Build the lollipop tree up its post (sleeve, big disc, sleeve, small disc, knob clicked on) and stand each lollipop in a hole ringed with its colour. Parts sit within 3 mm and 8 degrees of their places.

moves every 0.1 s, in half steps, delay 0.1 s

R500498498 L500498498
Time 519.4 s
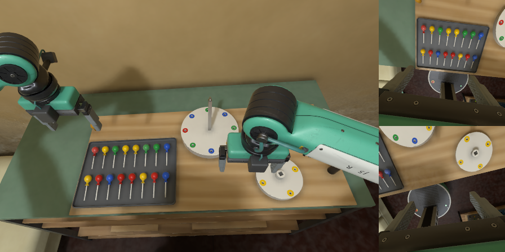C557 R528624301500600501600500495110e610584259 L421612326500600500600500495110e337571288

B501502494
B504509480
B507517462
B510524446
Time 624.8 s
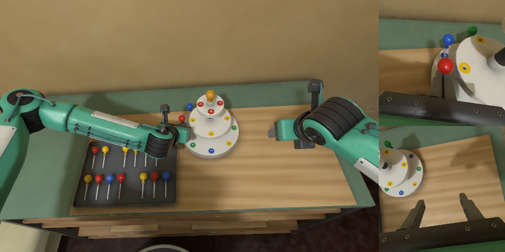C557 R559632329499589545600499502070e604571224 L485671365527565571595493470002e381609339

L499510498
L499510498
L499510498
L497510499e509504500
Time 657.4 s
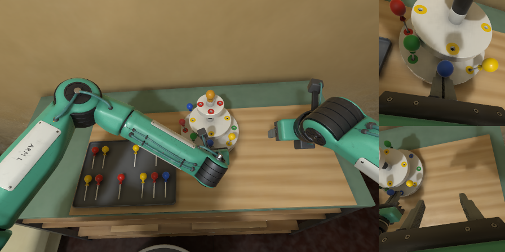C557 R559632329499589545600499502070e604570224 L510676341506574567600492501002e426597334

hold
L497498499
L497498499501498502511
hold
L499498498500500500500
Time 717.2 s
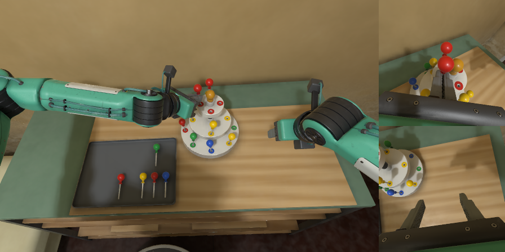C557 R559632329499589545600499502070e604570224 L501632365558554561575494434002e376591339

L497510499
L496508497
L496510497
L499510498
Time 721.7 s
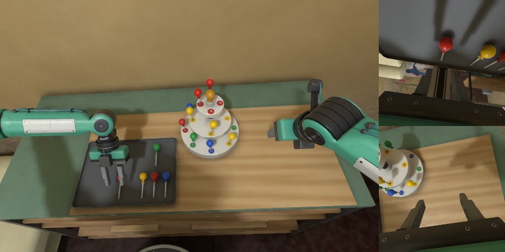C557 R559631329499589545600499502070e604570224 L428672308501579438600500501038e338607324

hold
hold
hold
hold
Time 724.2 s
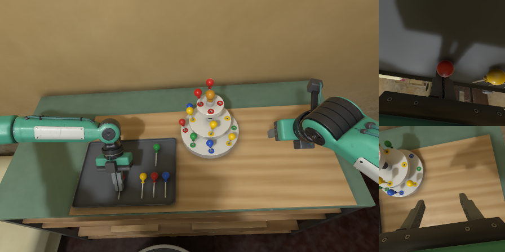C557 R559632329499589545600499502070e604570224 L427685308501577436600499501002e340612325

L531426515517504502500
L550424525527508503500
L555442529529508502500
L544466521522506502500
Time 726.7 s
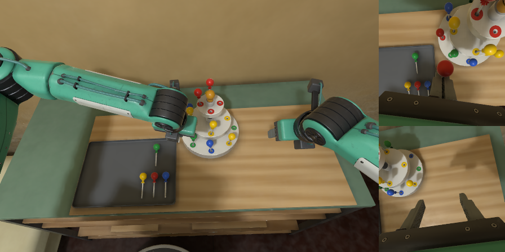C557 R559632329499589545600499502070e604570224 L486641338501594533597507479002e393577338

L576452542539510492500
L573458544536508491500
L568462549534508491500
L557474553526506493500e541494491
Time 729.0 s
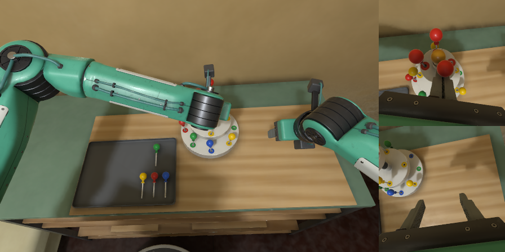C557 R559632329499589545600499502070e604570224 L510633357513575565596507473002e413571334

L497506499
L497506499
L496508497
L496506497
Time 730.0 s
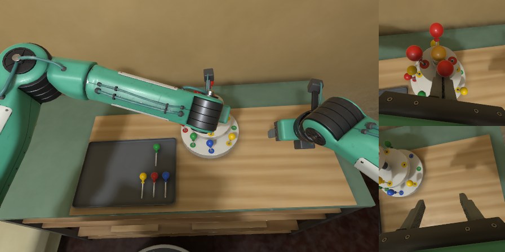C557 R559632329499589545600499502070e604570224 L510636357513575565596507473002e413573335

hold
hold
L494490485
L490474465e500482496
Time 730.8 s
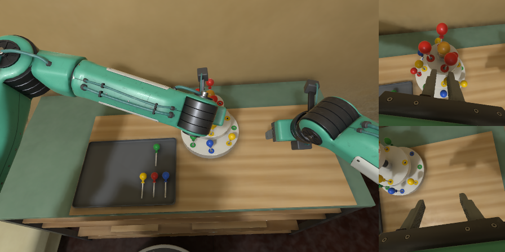C557 R556633328499591542600500503070e603569227 L505629351513575564596507473021e407567334

R396542478467500498500 L408438524498502497509e397478495
R395544476465500499500 L409440525498502497500e396478489
R396542473465500499492 L412438523499502498509
R398540472468500500500 L411438524499502498500
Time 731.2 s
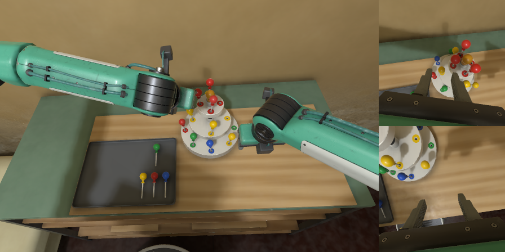C557 R536642325500598520600499502064e594565245 L486616355517576563595504470039e386562333

R396542473468500500500e433510597 L410440523499502498509
R394542474466500501500e424514597 L409440525498502497500
R394540474465500499493e421518592 L411440524498504497508
R396540473465500499500e419532589 L411440524
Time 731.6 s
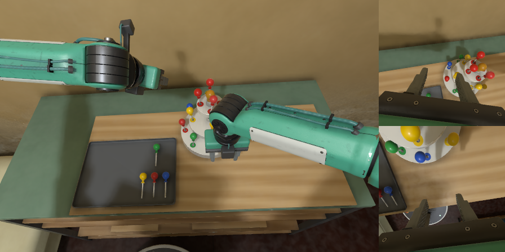C557 R515651320500600496600500502056e581565265 L468603361519576562595502469057e364560329

R398540472466500501500e418542582 L420444521501502497505
R398540472466500501500e414544575 L438454516
R400540473468500500489 L462472510
R404540475470500499500 L484486504500500500500
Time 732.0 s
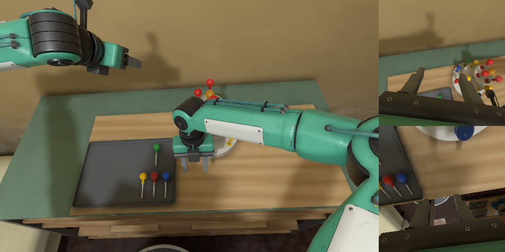C557 R493660315501596471600500502049e563572282 L451592366522576562594500467070e347561322

R410542479470500500500
R419546478473500501500 L503498496
R435548481479500500500e432560533
R458550487487500501500e448546522
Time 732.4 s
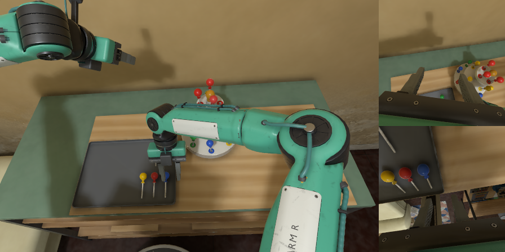C557 R473669311501587451600500502038e546585294 L449591367522576561594500467070e345561321

R477540492494500501500e470536512
R495520496498500501500
hold
hold
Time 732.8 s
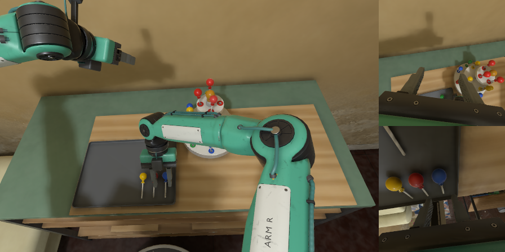C557 R467677309501583445600500503038e539592297 L449591367522576562594500467070e346561321

hold
R499498498
hold
L504498495
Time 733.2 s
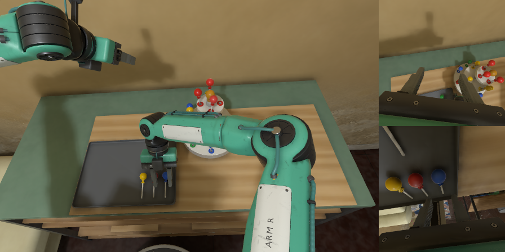C557 R467677309501583445600500503038e539592297 L449591367522576562594500467070e346561321

hold
hold
hold
R503514498500502500486
R506530499500502500476
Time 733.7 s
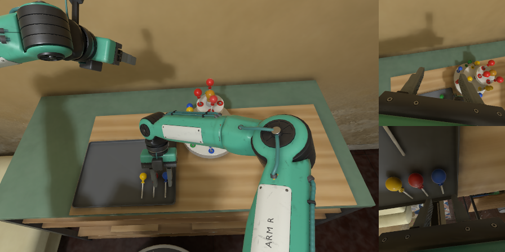C557 R467677309501583445600500503038e539592297 L450591367522576562594500467070e346561321

R508538498
R505534497
R503522496
R501510497 L501496497
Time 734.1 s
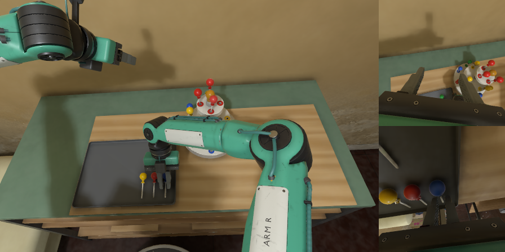C557 R468684310501583445600500502014e539597297 L450591367522576562594500467070e346561321

hold
R502500499500502500494
hold
hold
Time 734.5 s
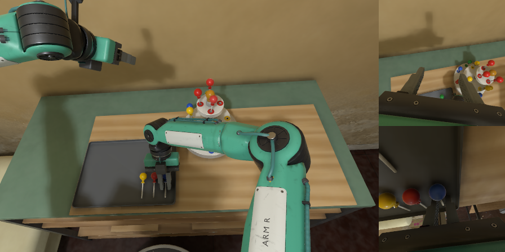C557 R468685309501583445600500502014e539598297 L449591367522576562594500467070e346561321

hold
R501500497502500499493 L503498496
hold
R501496497
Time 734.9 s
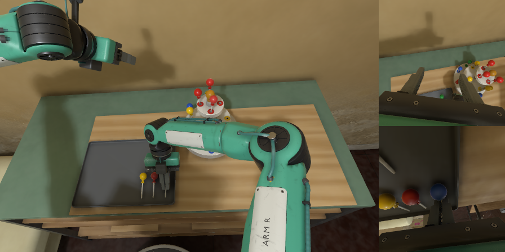C557 R468685309501583445600500501002e539598297 L450591367522576562594500467070e346561321

R501472497e502480499
R503440498503498501500e510460497
R507410496511492503500e522434490
R511398491517488502500e524418485
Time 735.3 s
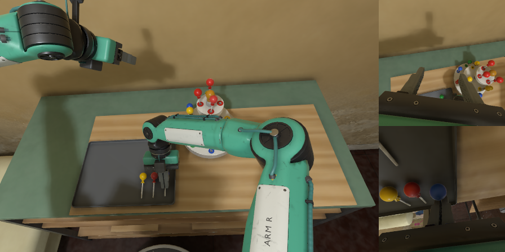C557 R468680310501584445600500501002e540593297 L450591367522576562594500467070e346560321

R513410490519488501500
R510432494515490503500
R507464496508492502500
hold
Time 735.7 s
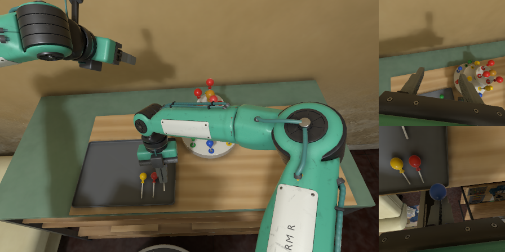C557 R470662308504590456600500509002e545578293 L450591366522576562594500467070e346561321

hold
hold
R501498497
hold
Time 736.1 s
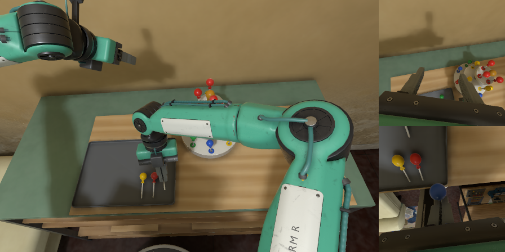C557 R471661308504590457599501511002e545577293 L450591367522576562594500467070e346561321

hold
R503498498
hold
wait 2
R504476495507496501500
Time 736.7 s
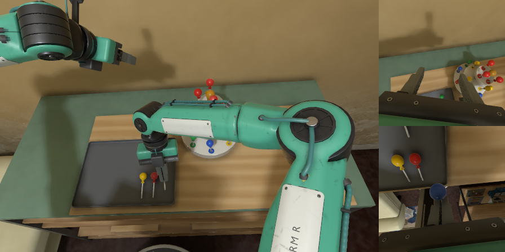C557 R471661308504590457599501511002e546577293 L450591367522576562594500467070e346561321

R511454496514492504500
R528438505522486506500e536448471
R545438519527480508500
R562448534531478510500
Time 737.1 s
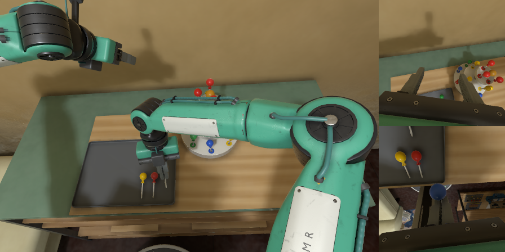C557 R473653309504594466599502517002e550571289 L450591367522576562594500467070e346561321

R574462546532478512500
R581474556530478513500e578492450
R584482561530478513500e575500449
R588486563530478513500e577512446
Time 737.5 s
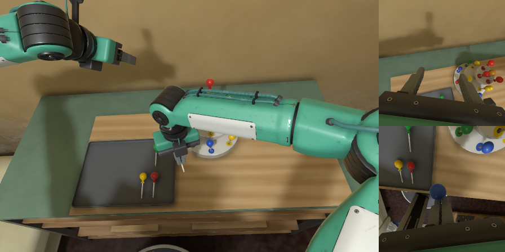C557 R488644318500599488594504533002e564565279 L450591367522576562594500467070e346561321

R590488564529478516500e578526443
R590492567529478518500e575536445
R592494570529478518500e568542446
R587500571527476519500e557550455
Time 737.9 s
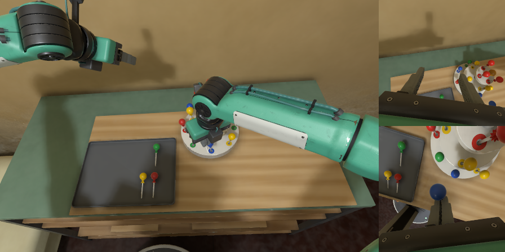C557 R506642331490599507587505549002e580569267 L450591367522576562594500467070e346561321

R580504570527476519500e546554463
R569510571525478520500e536558473
R563516573524478523500e525562484
R554526573524476523500
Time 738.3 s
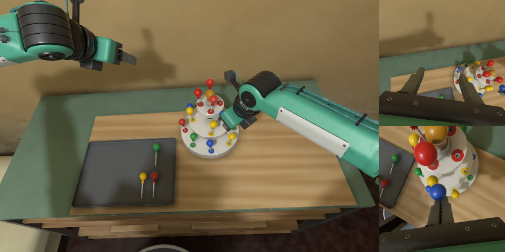C557 R523643346474594522577506564002e591579258 L450591366522576562594500467070e346561321

R546532575524476523500
R535540575523476524500
R524548576521478525500
R514558579519476526500e458592548
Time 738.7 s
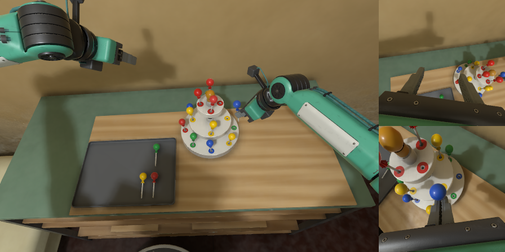C557 R534650362454584530563507577002e592595259 L450591366522576562594500467070e346561321

R502564579517476527500e441590558
R487566571516480525500e428584565
R471564559513484520500
R454546537509490511500
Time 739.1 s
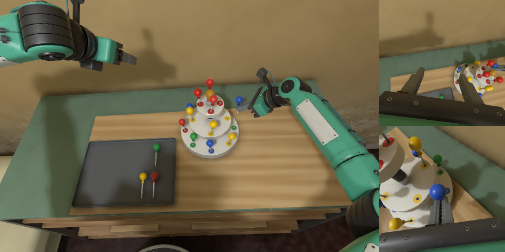C557 R536663378435570531549507587002e582613269 L450591367522576562594500467070e346561321

R445528517
R461508503
hold
hold
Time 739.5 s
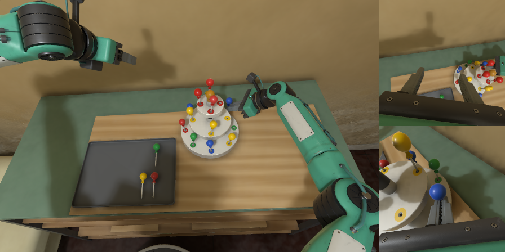C557 R528670384430565530545506589002e574620275 L450591366522576562594500467070e346561321

hold
hold
hold
R496498497
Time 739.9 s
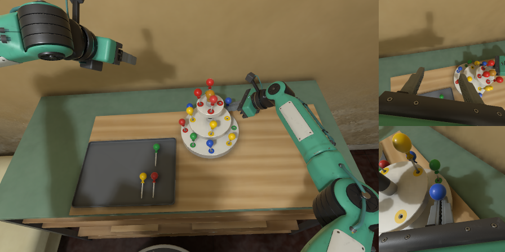C557 R528670384430565530544506589002e574620275 L450591367522576562594500467070e346561321

hold
hold
hold
R499500498
R499504498
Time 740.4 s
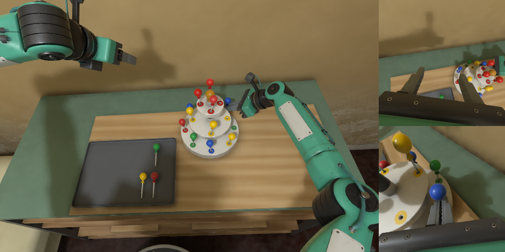C557 R527671384430565530544506589002e574620275 L450591367522576562594500467070e346561321

R499506498
R499508498
R499508498
R498510497
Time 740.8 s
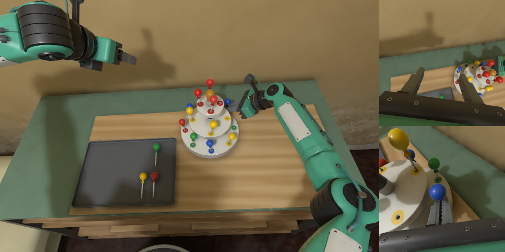C557 R527673384430565530544506589002e573621276 L450591367522576562594500467070e346561321

R498508497
R501508497
R501508497
R499510498
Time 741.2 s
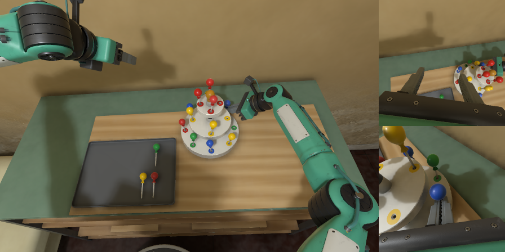C557 R527675384430565530544506589002e572622276 L450591367522576562594500467070e346561321

R498508497
hold
hold
hold
R501496497500500500512
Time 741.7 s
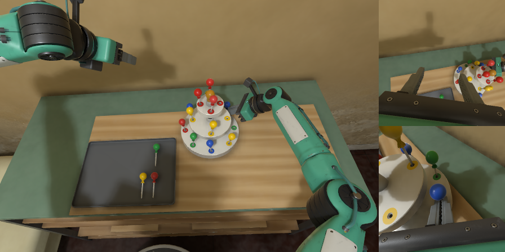C557 R527676384430565530544506589002e572623276 L450591367522576562594500467070e346561321

hold
hold
R499498498
R511492491
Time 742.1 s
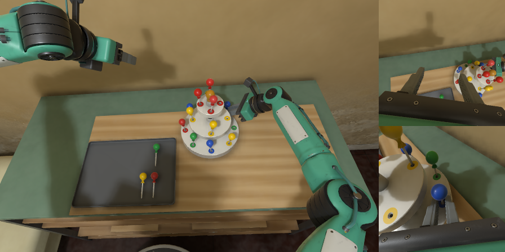C557 R527676384430565530544506589014e572623276 L450591366522576562594500467070e346561321

R533478482e519486489
R544458464499500498500e543472470
R535438439497502495500e565456452
R516428422495502491500
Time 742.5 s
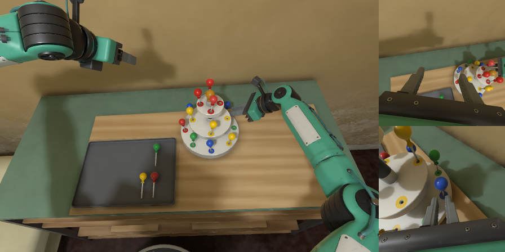C557 R533671379431566530545506589014e577620272 L450591367522576562594500467070e346561321

R502422417494504490500
R493422417491502489500
R488422417491502489500
R487422415493504488500e539436451
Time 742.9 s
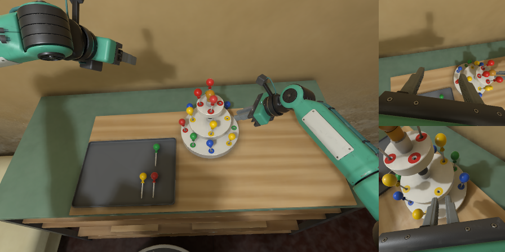C557 R533655362437572528548507588014e592609259 L450591366522576562594500467070e346561321

R487424415493504488500e535434451
R480426415490508485500
R471430415488512482500
R460442424487518480500
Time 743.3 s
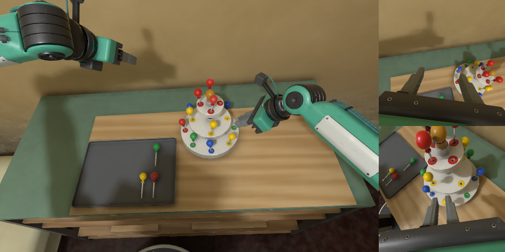C557 R530640345446580527553507585014e599595247 L450591366522576562594500467070e346561321

R452460438485522481500
R443480456484526479500e480444525
R439500477485530481500e466446546
R438518491485532481500
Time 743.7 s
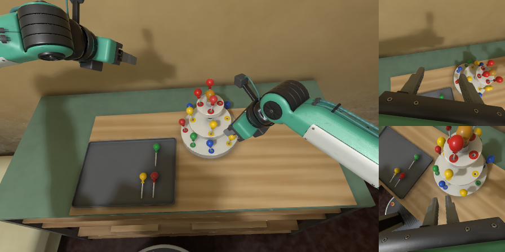C557 R520633334462589527567507574014e599583246 L450591366522576562594500467070e346561321

R436530501484532484500
R436538508483532486500
R437542514484532488500
R435544515484534488500e424486581
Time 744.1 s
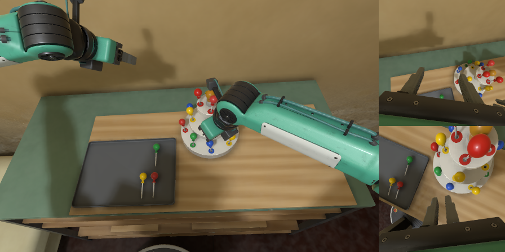C557 R507640335478595523583506555014e589576260 L450591367522576562594500467070e346561321

R435546515484534488500
R434544514483532489500
R432546513480530488500
R430544509476530490500
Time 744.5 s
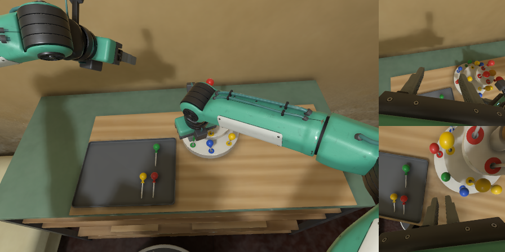C557 R493650339490599514594504533014e573574276 L450591367522576562594500467070e346561321

R428546506475528491500e403522565
R426544502473526492509
R424542499471522493500
R424540494468518492516
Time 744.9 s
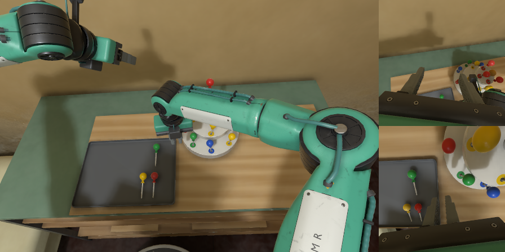C557 R478660341498600496599503513014e554578289 L450591367522576562594500467070e346561321

R426536491467514493500
R426534486466512496524e402556534
R431534483466508496500e404558526
R450540484474504498500e425554517
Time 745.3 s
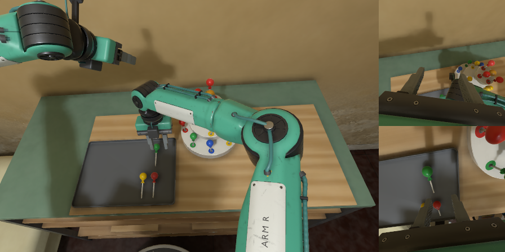C557 R462668340500596471600501502038e534589298 L450591367522576562594500467070e346561321

R476550490e459546509
R498542497498500501500
R503520496
R501504497
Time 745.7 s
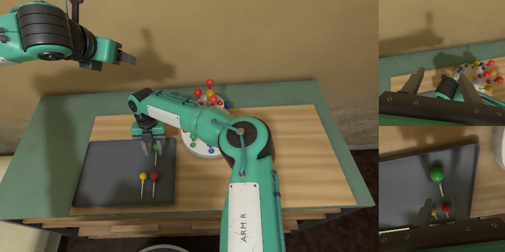C557 R457677339500593463600500502038e524598300 L450591367522576562594500467070e346561321

hold
hold
hold
R503498498
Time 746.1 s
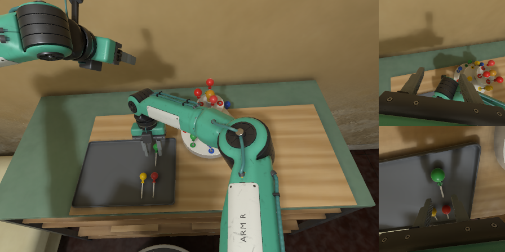C557 R457677339500593463600500502038e524598300 L449591367522576562594500467070e346561321

R505498497
R505498497
hold
hold
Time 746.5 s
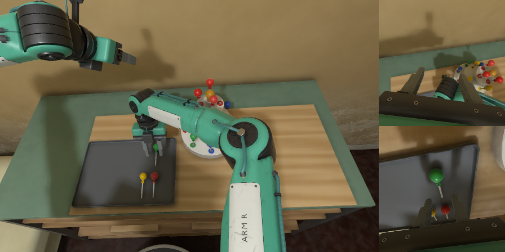C557 R457677339500593463600500502038e524598300 L450591367522576562594500467070e346561321

hold
R499514498500500500486
R499530498499500498476
R499538498
R500534500502502499500
